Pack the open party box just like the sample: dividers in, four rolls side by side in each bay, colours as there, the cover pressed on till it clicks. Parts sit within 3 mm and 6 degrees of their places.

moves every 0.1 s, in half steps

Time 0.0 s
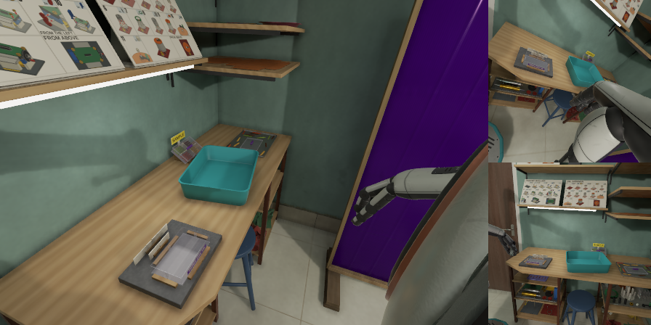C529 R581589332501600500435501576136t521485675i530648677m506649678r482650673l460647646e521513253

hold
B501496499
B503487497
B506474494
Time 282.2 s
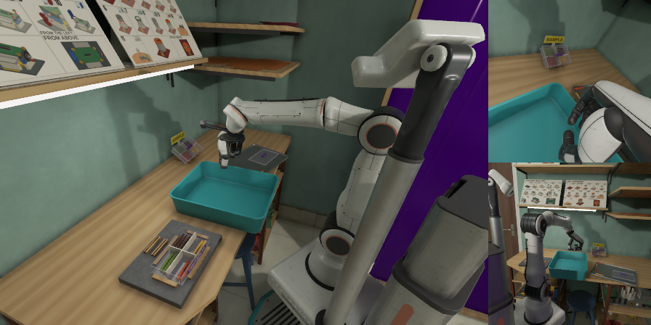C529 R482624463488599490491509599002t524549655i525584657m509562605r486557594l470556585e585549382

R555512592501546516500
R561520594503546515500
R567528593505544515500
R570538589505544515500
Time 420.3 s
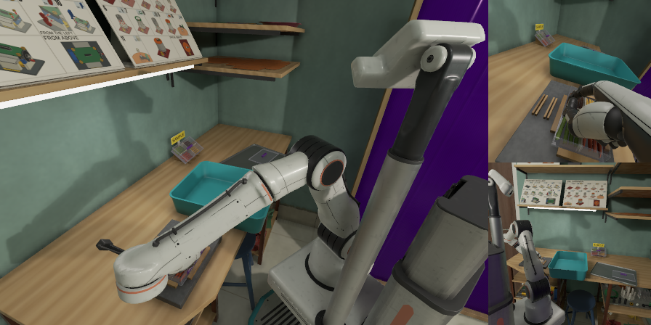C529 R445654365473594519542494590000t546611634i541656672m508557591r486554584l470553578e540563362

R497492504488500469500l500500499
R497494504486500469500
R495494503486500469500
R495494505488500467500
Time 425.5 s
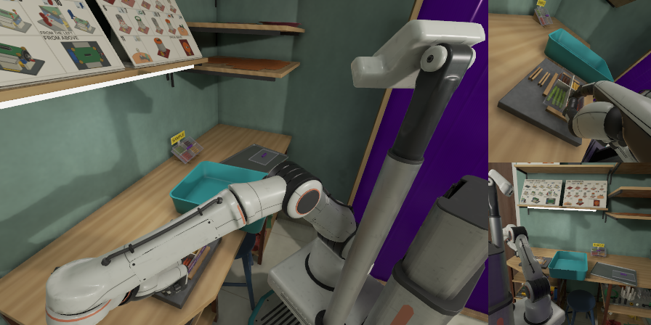C529 R450651342502600508544492590000t546611634i541654672m508557591r486554584l469553578e529574353

R504464499
R502476500
hold
hold
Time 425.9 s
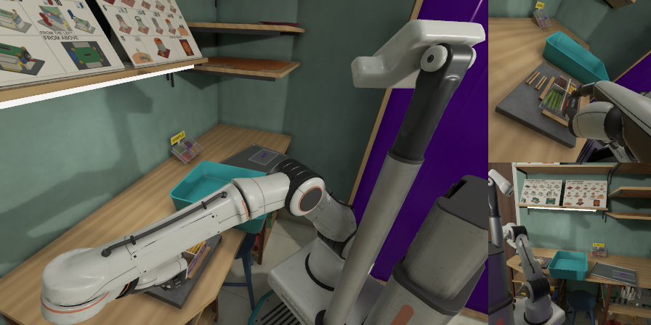C529 R450646342502600508544492590000t546611634i541656672m508557591r486554584l469553578e530573354

hold
R502490511500492498500
R502482521499480496500
R504484531499468496500
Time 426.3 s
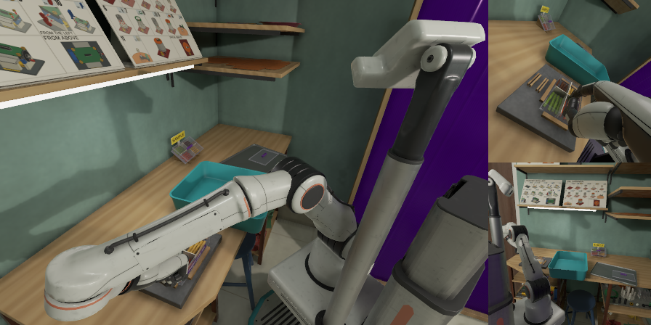C529 R450645344503600508537492593000t546611634i541656672m508557591r486554584l469553578e531571355

R504490540499458494500
R504494542499454494500
R504496540499454494500
R505496538501454494500
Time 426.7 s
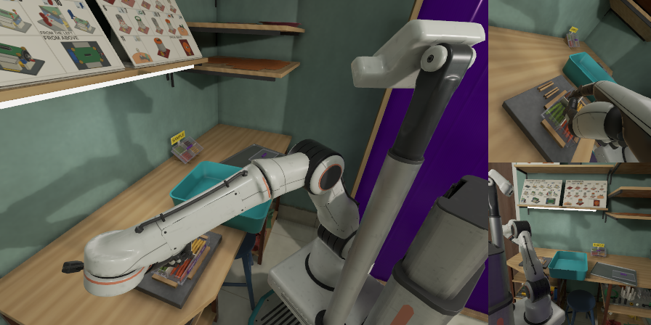C529 R451644352506599508504492600000t546611634i541656672m508557591r486554584l469553578e541563361

R505496536503454495500
R505498536503452495500
R505498536503452495500
R506498534505454495500
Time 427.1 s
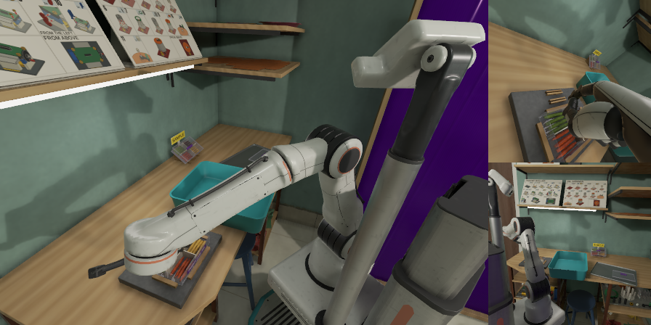C529 R452643360508599512467491594000t546611634i541656672m508557591r486554584l469553578e552556367

R506496532505454495500
R506498532505454497500
R506498534505454497500
R506498532505452497500
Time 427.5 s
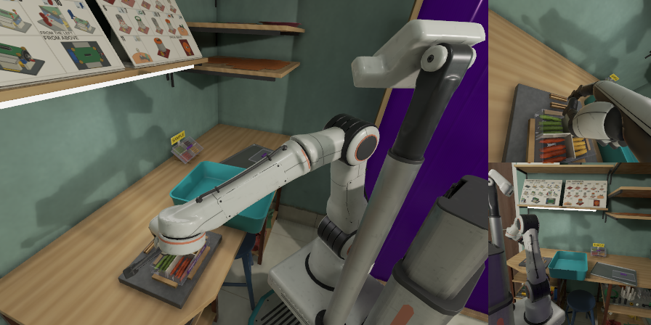C529 R452643367507598519437490577000t546611634i541656672m508557591r486554584l469553578e563552374

R506496532507452497500
R506498532506454499500
R506498532506454499500
R508498532506452499500
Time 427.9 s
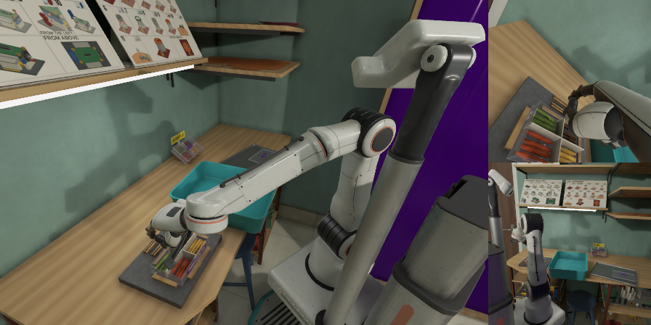C529 R453643374502597526413489548000t546611634i541656672m508557591r486554584l469553578e575549380

R508498532506454501500
R508498534506454501500
R508498532506454501500
R508498532506452501500
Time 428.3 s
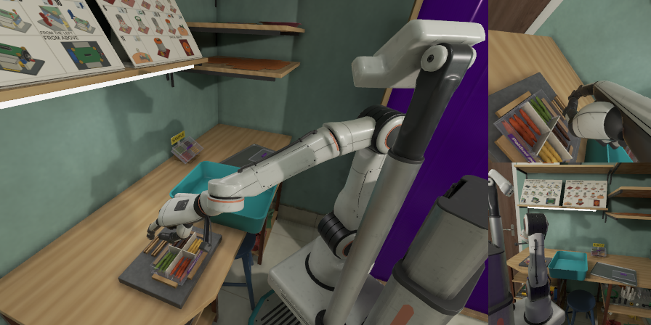C529 R454643381493595530402488514000t546611634i541656672m508557591r486554584l469553578e587549384

R508498532506454501500
R507498528504464503500
R504498521502474502500
R504498519502476502500
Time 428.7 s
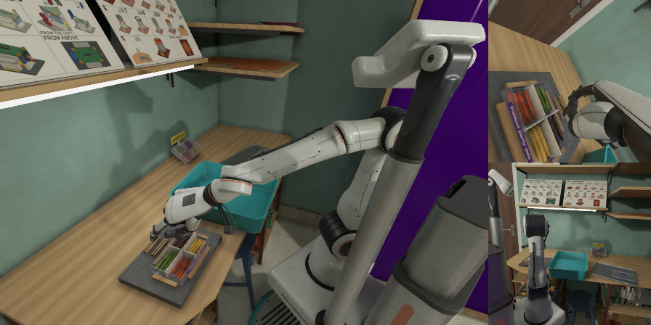C529 R455643387484594531402488485000t546611634i541656672m508557591r486554584l469553578e594550384

R504498519502478502500
R505498517502480502500
R503498515502482502500
R503498515502482502500
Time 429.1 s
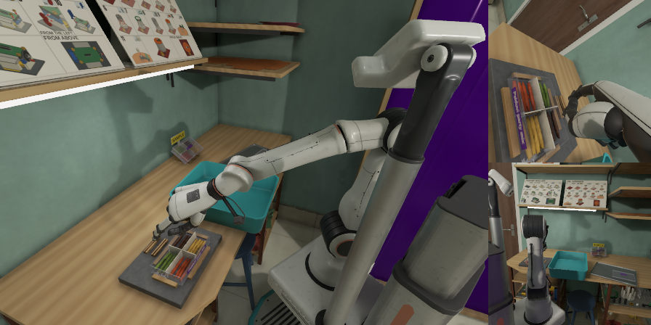C529 R455643390477593530406487469000t546611634i541656672m508557591r486554584l469553578e596550383

R505498515502482500500
R505500515502482500500
R503500515502480502500
R505500517502480502500
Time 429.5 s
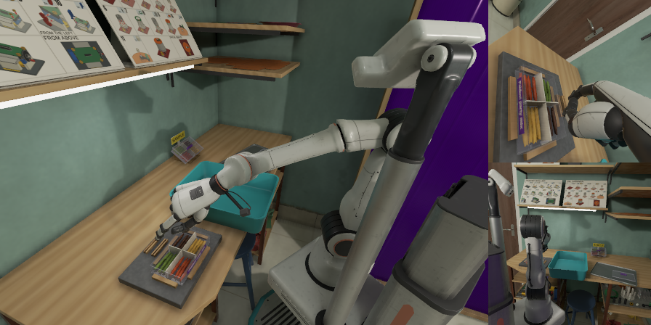C529 R455643394472592528411487455000t546611634i541656672m508557591r486554584l469553578e596550381

R504498519502478502500
R504498519504476503500
R503500525504472503500
R504500531503468505500
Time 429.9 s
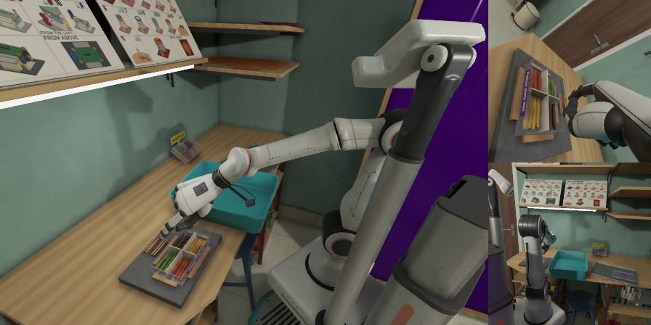C529 R456643398466591525421487440000t546611634i541656672m508557591r486554584l469553578e594550380

R505500536503462505500
R506504540503458505500
R508508544503458505500
R507514538503466505500
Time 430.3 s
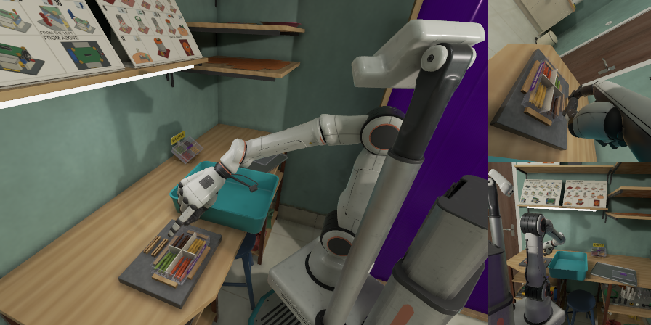C529 R456643405455588515444485418000t546611634i541656672m508557591r486554584l469553578e584549382

R505516527502476502500
R503512515500488498500
hold
hold
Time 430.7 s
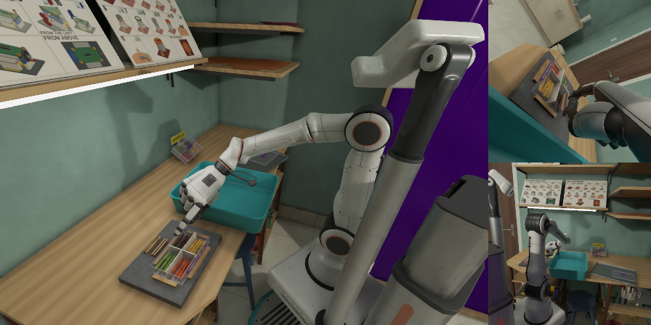C529 R457646409453588510454485412000t546611634i541656672m508557591r486554584l469553578e578549386

hold
hold
R508512500
R513524498502500502500
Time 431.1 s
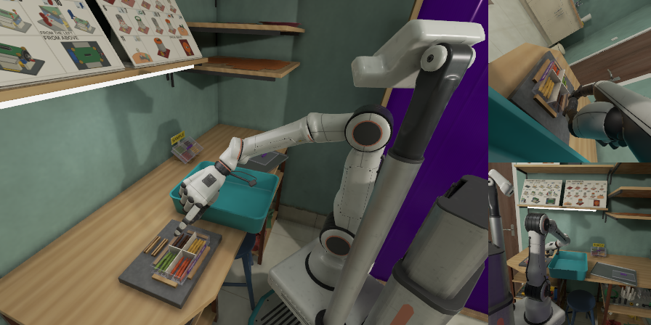C529 R457647409453588510454486412000t546611634i541656672m508557591r486554584l469553578e579549386

R508526500
R502522500
R498516502
R498510502
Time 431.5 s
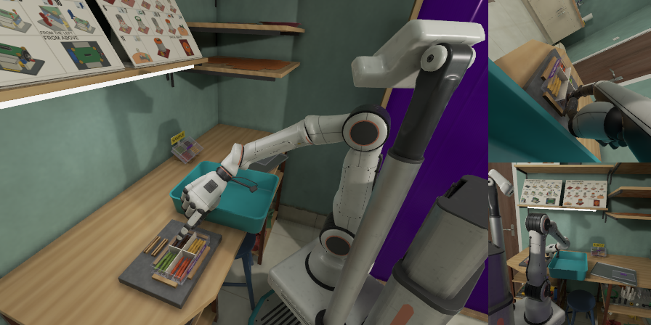C529 R457652409452587511454486412000t546611634i541656672m508557591r486554584l469553578e577549386

R500506500
R502504500
R502504500
hold
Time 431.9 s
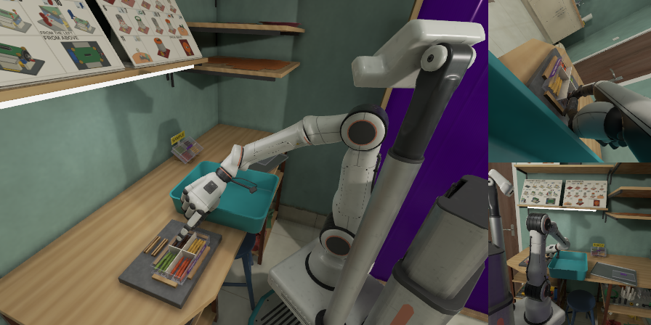C529 R457653409452587510454485412000t546611633i541656672m508557591r486554584l469553578e576549387

Rt501500501
hold
R500502500501500496500
R500502500497500485500i500500501
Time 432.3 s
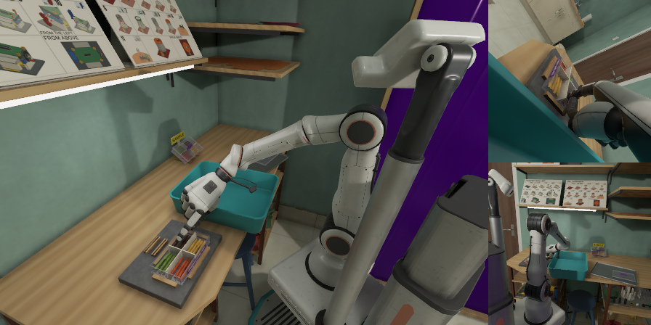C529 R457653409454588509454485413000t546611634i541656672m508557591r486554584l469553578e576549387

R498500502492500476500
R496500501490500469500
R496502501490500467500i500501500
R498502502490500467500i500499500
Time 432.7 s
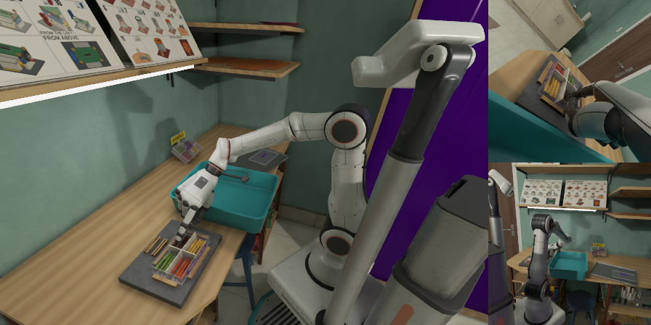C529 R457653409475597501451488414000t547611634i540658672m508557591r486554584l469553578e568551392

R497502504490500467500
R497502504490500467500i501498500
R497502504492500468500
R498502502492500468500i500497500
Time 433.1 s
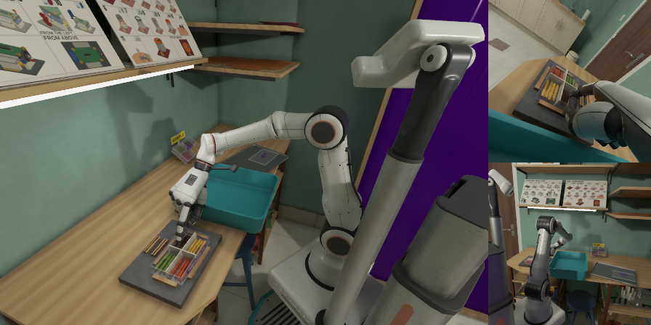C529 R458654409498600493449493414000t547611634i542658672m508557591r486554584l469553578e557554397

R498502502492500470500i500497501
R500500502494500480500i499497501
R502494502
R504486499i498497502
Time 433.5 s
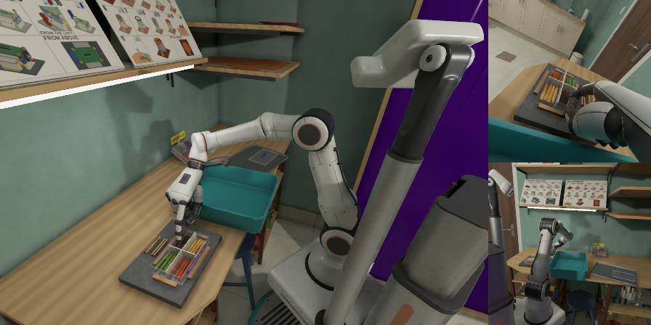C529 R458653409510599488449495414000t547611634i541655672m508557591r486554584l469553578e550557401

R506478499
R506468499i500501500
R504464499
R502476498
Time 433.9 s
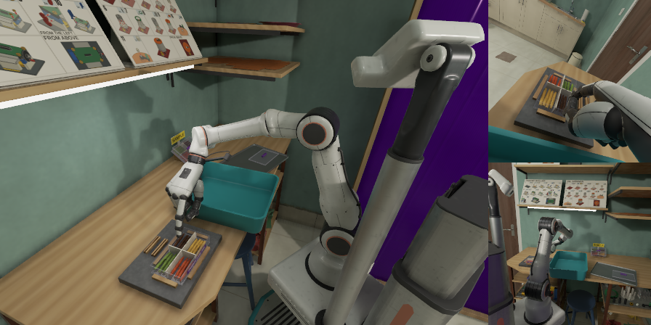C529 R459647409509599489449495414000t547611634i541656673m508557591r486554584l469553578e552556399

hold
R502498500500500500500
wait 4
R504498499
hold
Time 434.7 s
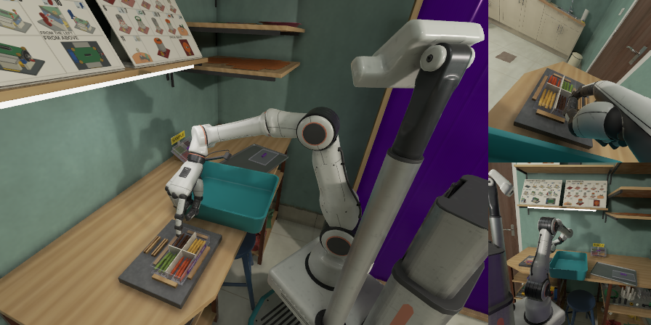C529 R459647408509599489449495414000t547611634i541656673m508557591r486554584l469553578e552556399

hold
hold
R502488498504500513500
R504480499509500526500
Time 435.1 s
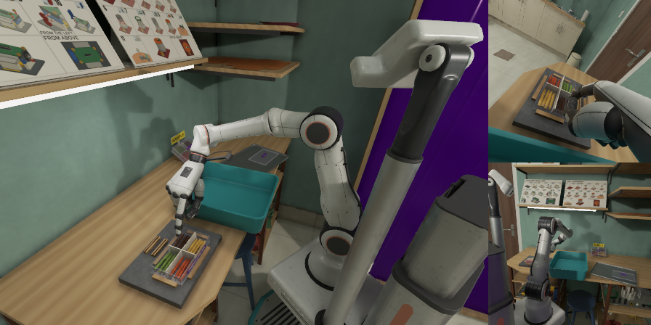C529 R458645408503600491449494414000t547611634i541656673m508557591r486554584l469553578e554555398

R507480497513500537500
R509490498514500544500
R509498498515500546500
R507504497515500548500
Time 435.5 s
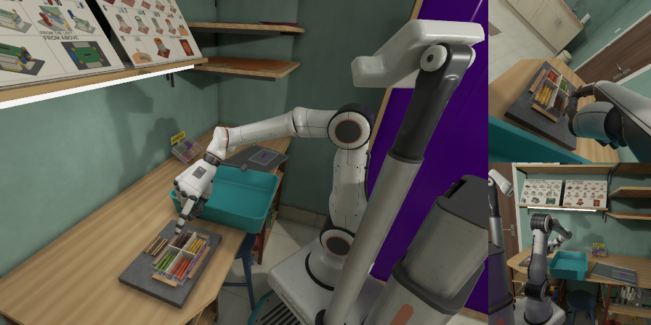C529 R458644408472596502452488413000t547611634i541656673m508557591r486554584l469553578e570550391

R504512499512500541500
R504518501512500533500
R504514501507500518500
hold
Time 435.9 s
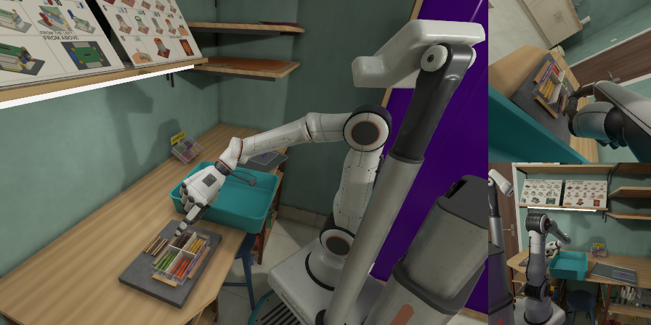C529 R457646409453588508455484412000t547611634i541656673m508557591r486554584l469553578e578549386

hold
hold
R504510501
R506522501502498500500
R504526503
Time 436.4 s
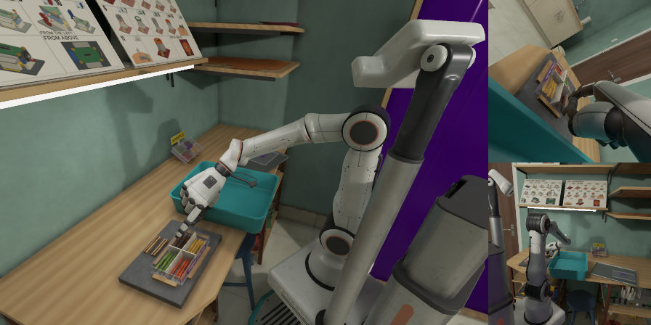C529 R458649409454588508455485412000t547611634i541656673m508557591r486554584l469553578e577549387

R500520502500500502500
R498516502
R500510502
R500508500
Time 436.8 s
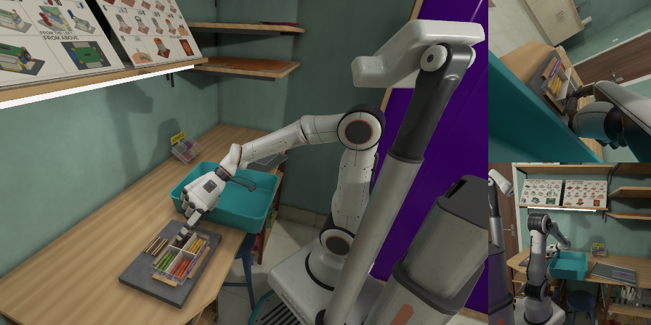C529 R457653409453588508455484412000t547611634i541656673m508557591r486554584l469553578e575550388

R500508500
R502508500
Rt500499501
Ri501499500
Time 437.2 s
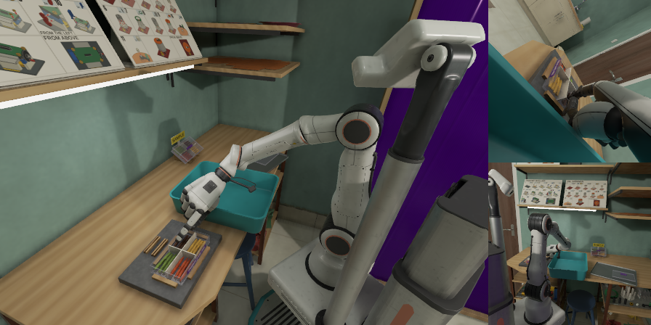C529 R457653409453588507456483412000t546612633i540657672m508557591r486554584l469553578e574550389

hold
R500504500503500496500
R500504500498500487500i501498500
R498504502496500479500t500498502
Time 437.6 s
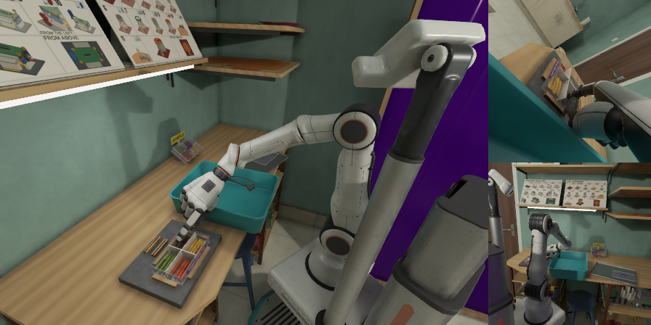C529 R457654409458591505455483412000t546611634i540657671m508557591r486554584l469553578e573550389

R498502502495500473500i501498501
R498502502493500472500t500500501i501497502
R498502502493500472500t500501500
R498504502493500472500t500501499
